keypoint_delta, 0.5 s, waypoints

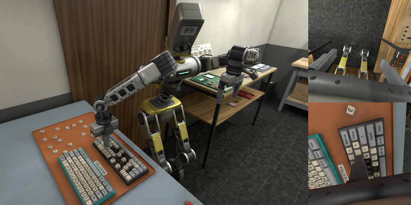R -193 567 643, 0 100 0, 74 0 67, 0. L 359 375 768, 0 100 0, -82 0 -57, 110. Base. Camera 619, 2 47 88, 100 -4 0

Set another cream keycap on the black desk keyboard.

R463491496482500475520500524 L500500500 B500500500
